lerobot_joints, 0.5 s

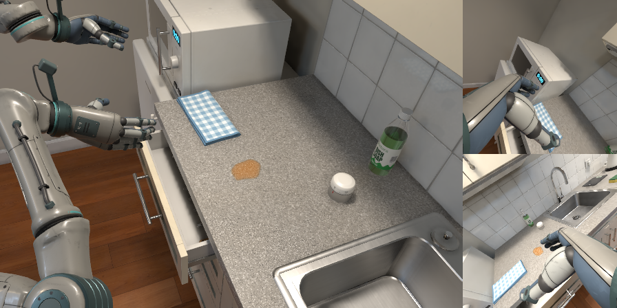R joints 98 48 112 136 7 124 -64, 492 -52 425, 68 58 -45, 57 -80 -16, 93, tips 15 -10 122, 21 103 119, 4 105 123, -13 105 119, -28 102 98. L joints 140 68 66 126 32 86 -50, 576 208 451, 79 -47 -40, -44 -88 17, 93, tips 15 10 122, 21 -103 119, 4 -105 123, -13 -106 119, -28 -102 98. Torso joints 783. Camera 319 -686 944, 41 58 -70, 85 -52 7
{"right_j1.pos": 98.1, "right_j2.pos": 48.0, "right_j3.pos": 111.8, "right_j4.pos": 135.9, "right_j5.pos": 6.7, "right_j6.pos": 124.2, "right_j7.pos": -63.9, "right_grip.pos": 100, "right_thumb_x.pos": 14.9, "right_thumb_y.pos": -9.7, "right_thumb_z.pos": 122.0, "right_index_x.pos": 21.3, "right_index_y.pos": 103.4, "right_index_z.pos": 119.1, "right_middle_x.pos": 3.9, "right_middle_y.pos": 105.1, "right_middle_z.pos": 122.9, "right_ring_x.pos": -12.5, "right_ring_y.pos": 105.4, "right_ring_z.pos": 119.5, "right_little_x.pos": -28.4, "right_little_y.pos": 101.5, "right_little_z.pos": 98.4, "left_j1.pos": 139.5, "left_j2.pos": 68.0, "left_j3.pos": 66.3, "left_j4.pos": 125.8, "left_j5.pos": 32.1, "left_j6.pos": 86.0, "left_j7.pos": -50.2, "left_grip.pos": 100, "left_thumb_x.pos": 15.0, "left_thumb_y.pos": 9.7, "left_thumb_z.pos": 122.0, "left_index_x.pos": 21.3, "left_index_y.pos": -103.4, "left_index_z.pos": 119.1, "left_middle_x.pos": 4.0, "left_middle_y.pos": -104.9, "left_middle_z.pos": 122.9, "left_ring_x.pos": -12.6, "left_ring_y.pos": -105.6, "left_ring_z.pos": 119.4, "left_little_x.pos": -28.3, "left_little_y.pos": -101.5, "left_little_z.pos": 98.4, "t1.pos": 783.4}

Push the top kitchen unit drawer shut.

{"right_j1.pos": 100.9, "right_j2.pos": 40.7, "right_j3.pos": 84.1, "right_j4.pos": 136.4, "right_j5.pos": -17.7, "right_j6.pos": 131.5, "right_j7.pos": -66.4, "right_grip.pos": 100, "right_thumb_x.pos": 14.8, "right_thumb_y.pos": -9.7, "right_thumb_z.pos": 122.0, "right_index_x.pos": 21.3, "right_index_y.pos": 103.4, "right_index_z.pos": 119.1, "right_middle_x.pos": 3.9, "right_middle_y.pos": 105.1, "right_middle_z.pos": 122.9, "right_ring_x.pos": -12.6, "right_ring_y.pos": 105.3, "right_ring_z.pos": 119.5, "right_little_x.pos": -28.4, "right_little_y.pos": 101.5, "right_little_z.pos": 98.4, "left_j1.pos": 130.3, "left_j2.pos": 51.8, "left_j3.pos": 60.5, "left_j4.pos": 114.8, "left_j5.pos": 21.5, "left_j6.pos": 87.4, "left_j7.pos": -41.6, "left_grip.pos": 100, "left_thumb_x.pos": 15.0, "left_thumb_y.pos": 9.7, "left_thumb_z.pos": 122.0, "left_index_x.pos": 21.3, "left_index_y.pos": -103.4, "left_index_z.pos": 119.1, "left_middle_x.pos": 4.0, "left_middle_y.pos": -104.9, "left_middle_z.pos": 122.9, "left_ring_x.pos": -12.6, "left_ring_y.pos": -105.6, "left_ring_z.pos": 119.4, "left_little_x.pos": -28.3, "left_little_y.pos": -101.5, "left_little_z.pos": 98.4, "t1.pos": 783.9}
